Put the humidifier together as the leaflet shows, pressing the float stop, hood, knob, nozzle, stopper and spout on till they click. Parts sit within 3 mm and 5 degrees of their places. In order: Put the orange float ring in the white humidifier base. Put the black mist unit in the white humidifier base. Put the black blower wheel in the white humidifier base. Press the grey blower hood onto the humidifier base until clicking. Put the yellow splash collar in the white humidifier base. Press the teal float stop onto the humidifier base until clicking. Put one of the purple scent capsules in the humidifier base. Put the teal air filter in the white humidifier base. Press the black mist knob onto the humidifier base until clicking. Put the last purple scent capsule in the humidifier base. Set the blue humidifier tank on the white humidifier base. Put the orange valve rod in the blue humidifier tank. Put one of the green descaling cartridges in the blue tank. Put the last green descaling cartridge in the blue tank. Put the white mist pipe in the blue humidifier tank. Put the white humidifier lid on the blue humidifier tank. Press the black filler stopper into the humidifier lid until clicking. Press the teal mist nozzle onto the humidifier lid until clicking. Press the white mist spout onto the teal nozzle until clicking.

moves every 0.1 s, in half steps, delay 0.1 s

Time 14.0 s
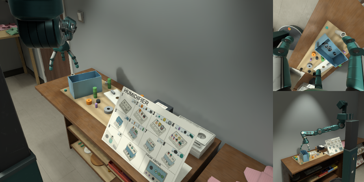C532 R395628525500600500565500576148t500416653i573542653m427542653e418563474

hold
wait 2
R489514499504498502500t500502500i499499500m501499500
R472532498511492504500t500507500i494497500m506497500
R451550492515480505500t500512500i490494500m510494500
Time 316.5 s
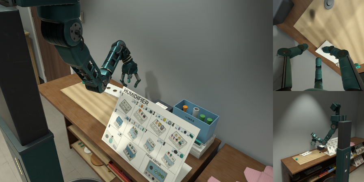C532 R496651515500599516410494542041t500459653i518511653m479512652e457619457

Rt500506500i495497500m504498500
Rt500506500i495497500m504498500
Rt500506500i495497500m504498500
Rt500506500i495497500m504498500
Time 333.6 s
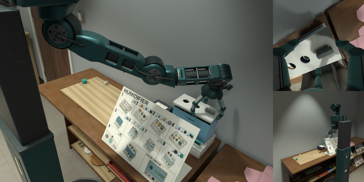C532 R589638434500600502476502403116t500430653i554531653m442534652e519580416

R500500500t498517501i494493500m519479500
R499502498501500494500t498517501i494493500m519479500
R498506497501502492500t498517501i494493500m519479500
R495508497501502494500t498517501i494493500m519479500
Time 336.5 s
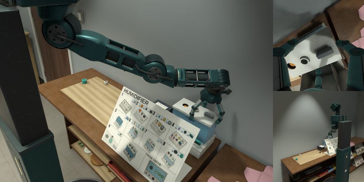C532 R589643434500600501476501403120t500428653i555532653m439535652e520578416

R498498501t500495500i506504500m496503500
R495498507t500494500i510506500m493504500
R492496509t500497500i509505500m495503501
R493488508m498501500
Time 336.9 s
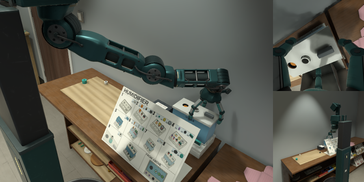C532 R588643435500600501476501403137t500422653i564537653m433539652e518581416

R497480502
R500472500t500501500
R499468498
R500470500
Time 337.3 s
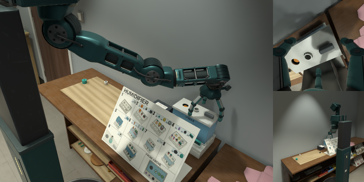C532 R588637435500600501476501403137t500423653i566538653m433538652e518582416

R498480501
R500490500
hold
hold
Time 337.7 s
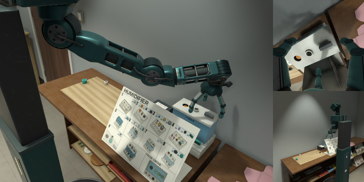C532 R588635435500600501476501403137t500423653i566538653m433538652e518581416

hold
R483492508502500503500t500505499i496498499m505497500
R464484516506500508500t500511499i492495499m510494500
R437480524509498511500t500511500i491495500m511494500
R416482533513498513500t500508500i490494500m511494500
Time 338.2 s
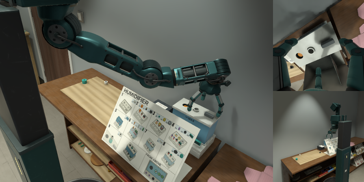C532 R583632437496600504476503403121t500431652i560535652m441534652e515588417

R400492541516494508500t500505500i489494500m511494500
R393502546518490501500t500504500i490494500m511494500
R393508548517486492500t500506500i490494500m511494500
R396510552514484486500t500508500i490494500m511494500
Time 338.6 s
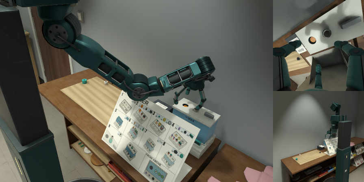C532 R562631446494599516481514403097t500439652i548528652m454527652e500607418

R398514555511480481500t500509500i490494500m510494500
R402516560504474479500t500509500i490494500m510494500
R404518563498468478500t500509500i490494500m510494500
R407518566495464478500t500512500i490494500m510494500
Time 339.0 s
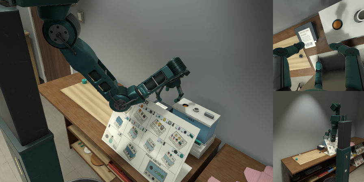C532 R541634458506598521500521402070t500450652i536521653m466520652e482620422

R408520567495460478500t500512500i491495500m504498500
R410522566494460479500t500512500i496497500m504498500
R411522568492458481500t500512500i497498500
R412522569492456481500t500502499i494497498m506496498
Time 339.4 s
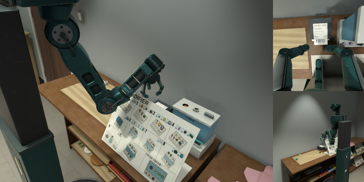C532 R521638472517597519531513406048t500465652i527515653m473516652e467626427

R413520571492456481500t500501500i498499500m501499500
R414520572491456482500t500502500i499499500m501499500
R417520576489454483500t500509498i493496497m507496497
R420524576489452486500t500501500i501501500m499500500
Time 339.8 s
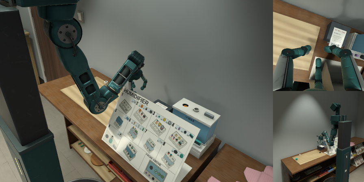C532 R503642488525595519561500421040t500469652i524514652m476514652e458628431

R433534580487448490500t500501500i499500500m501499500
R449542584487446493500t500498501i504503502m496502502
R458548589486446496500t500500501
R462550591488444497500
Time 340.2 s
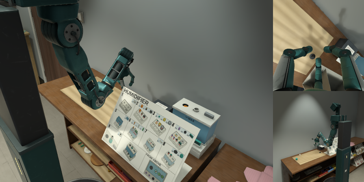C532 R489650505525595519586487451038t500471652i523513652m477513652e457626441

R468548589489444496500
R475546581489444496500
R478542573491444495500
R482536565492444493500
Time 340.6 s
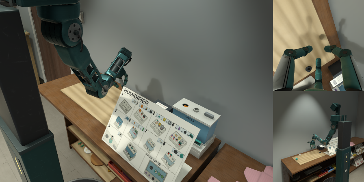C532 R483661524521596519598481491040t500471653i525514652m476514652e460619456

R488530556494444492500
R491524547493446491500
R494516538493450491500
R497510528494458492500
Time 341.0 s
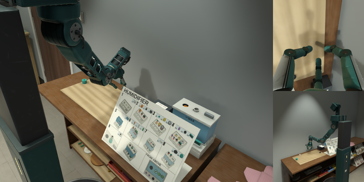C532 R480667536518596521591475532040t500471653i525514652m476514652e461610469

R498506517495470494500
R497504510496482495500
R499502506499490498500
hold
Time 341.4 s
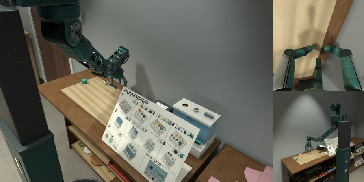C532 R479669539518596522582473550040t500471653i525514652m476514652e461606474

hold
hold
R501500502499492498500
R501500504498484497500
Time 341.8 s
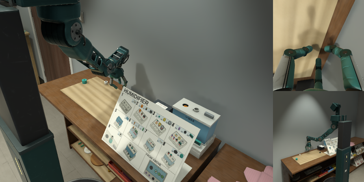C532 R480669540517596522579473554040t500471653i525514652m476514652e461605474

R499500508495474494500
R500502510492466493500
R502502509492456493500
R503502508491448492500
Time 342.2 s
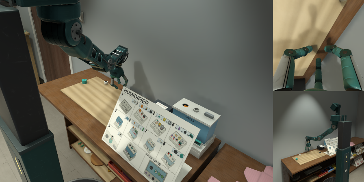C532 R480669541516596522564473572040t500471653i525514652m476514652e461600479

R504500502490446490500
R504498499491444492500
R506500495489444493500
R508500494489444493500
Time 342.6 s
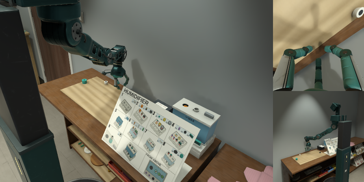C532 R481669541512597521522477595040t500471653i525514652m476514652e460594484

R509498493491444492500
R511500489492444493500
R518502484494444492500
R521500478493444491500
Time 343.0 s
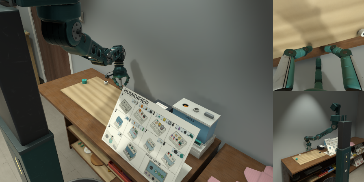C532 R484669539509597521485481597040t500471653i525514652m476514652e458597482

R522500467491444492500
R521500458492444493500
R521500443491444495500
R520496431489444493500
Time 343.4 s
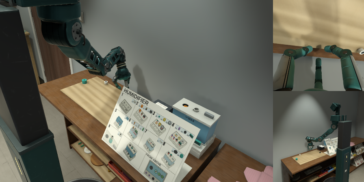C532 R489669528505598517441490580040t500471653i525514652m476514652e457609471

R517494421489444493500
R513492413489444493500
R508490407489444493500
R505490402488444494500
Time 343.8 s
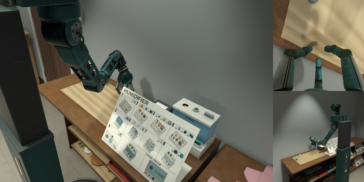C532 R491667512504599512416497555040t500471653i525514652m476514652e453622453

R500494396488442497500
R494502393487444500500
R491520398488448501500
R491536411488454501500
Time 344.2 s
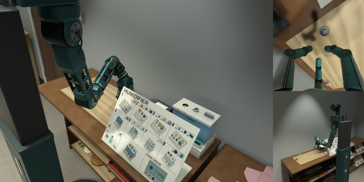C532 R490669487501600504401501512040t500471653i525514652m476514652e447630432

R492542445491470502500
R494538479494486502500
R498526497
R498512501498498501500
